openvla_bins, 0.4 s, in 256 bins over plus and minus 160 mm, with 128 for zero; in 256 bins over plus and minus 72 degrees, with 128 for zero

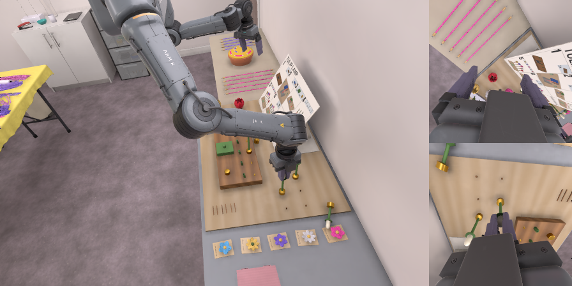R 255 119 939, 14 68 72, -93 33 -13, 13. L 189 -467 1282, 30 63 71, 66 40 -64, 94. Base. Camera 928, -13 -68 -72

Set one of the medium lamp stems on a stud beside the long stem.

123 72 136 123 103 102 1 128 128 128 128 128 128 255 128 128 128
